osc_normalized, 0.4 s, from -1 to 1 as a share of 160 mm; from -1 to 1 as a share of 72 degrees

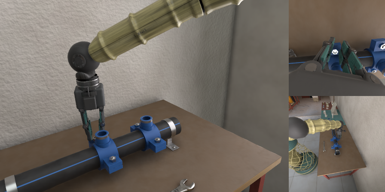R 853 16 101, 0 -1 -100, -34 -94 1, 24. Camera 250 182 453, 80 -46 -37, -51 -86 -4

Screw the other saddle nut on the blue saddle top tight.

[-0.016, 0.086, -0.006, 0.001, 0.000, 0.648, 0.57]
